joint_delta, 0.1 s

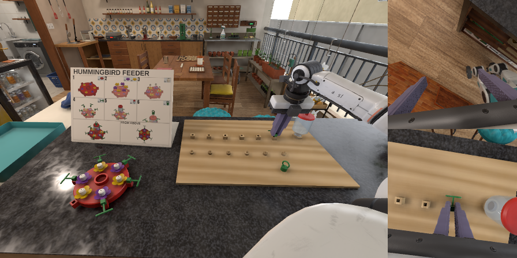R joints 130 101 -117 86 -103 91 -153, 345 -672 43, 15 -13 -98, -66 -75 0, 11. L joints 0 128 18 97 131 -100 17, 352 408 278, 0 0 -100, 0 -100 0, 128. Torso joints 370. Base. Head -40 34. Camera 138 -57 437, 63 -53 -56, -65 -76 0

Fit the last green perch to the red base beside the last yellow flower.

R501498509500500510499489 E500500
